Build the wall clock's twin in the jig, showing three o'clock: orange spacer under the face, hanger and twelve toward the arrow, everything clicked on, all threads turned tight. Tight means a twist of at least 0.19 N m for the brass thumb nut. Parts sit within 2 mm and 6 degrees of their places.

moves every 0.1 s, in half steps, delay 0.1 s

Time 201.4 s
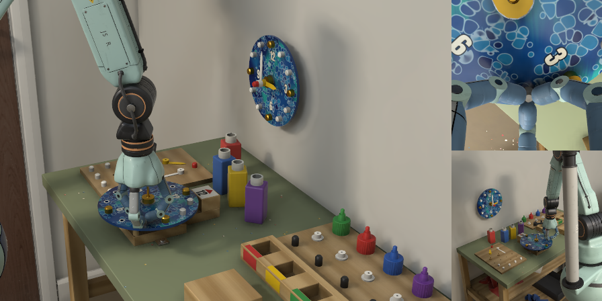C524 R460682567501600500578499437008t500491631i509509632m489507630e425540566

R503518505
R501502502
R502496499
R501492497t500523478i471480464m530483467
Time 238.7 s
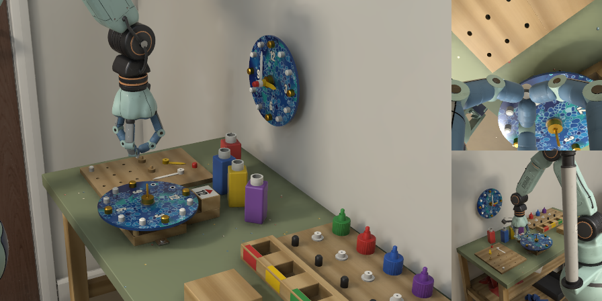C524 R455668614499600501578501437006t500488632i510506632m491506632e412536584

R538524469
R521528484
R506528494
R500518500
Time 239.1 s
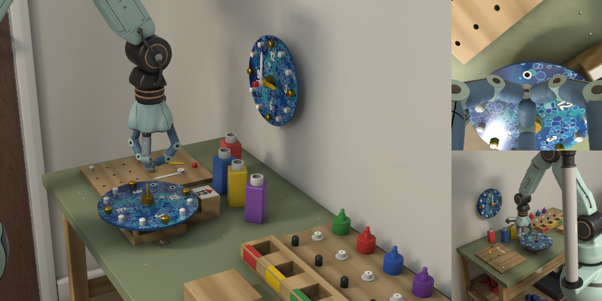C524 R462673609499600500578501437006t500488632i510506632m491506632e418539583

hold
hold
hold
R500508496t500514489i484489485m515490486
R501516493i484488485
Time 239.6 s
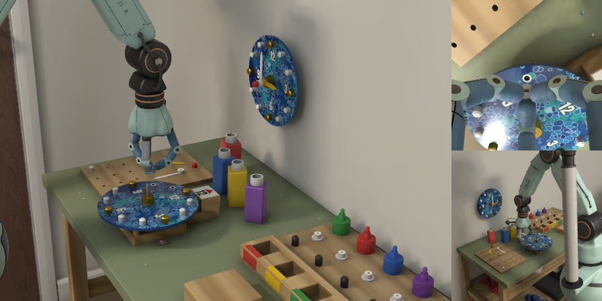C524 R462674609500600500578500437006t500488632i510506632m491506632e420540584

R500520496t500515489i483488484m516489486
R502520499t500515488i483487483m517489485
R502516499t500516487i482487482m517489484
R503510501
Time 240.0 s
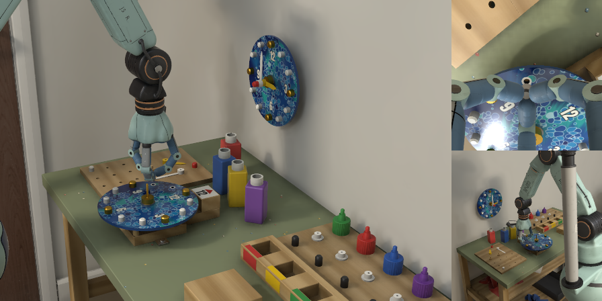C524 R462678608500600500578500437006t500488633i510506632m491505632e422542585

R501506502t500517486i481487481m518488483
R498504504i481486480m519488482
R496502500
R496504498t500518485i480486479m520487481
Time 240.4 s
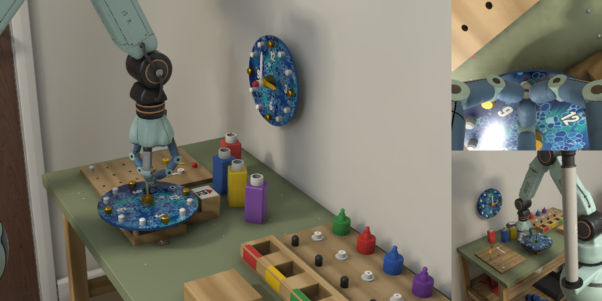C524 R462680608500600500578500437006t500488633i510506632m491505632e423543585

R501504497t500519484i479486478m520487480
R502504496
R502504495t500520482i478485476m521486478
R501506493
